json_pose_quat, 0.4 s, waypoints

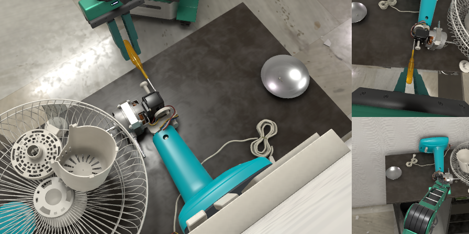R 948 176 57, 28 25 -93, 66 -75 0, 20. Camera 1404 372 901, -34 -6 -94, -17 98 0
{"arm": {"position": [0.948, 0.176, 0.057], "rotation": [0.068, -0.919, -0.345, -0.180], "gripper": 0.020}}

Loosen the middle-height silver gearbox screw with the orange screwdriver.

{"arm": {"position": [0.951, 0.179, 0.056], "gripper": 0.000}}
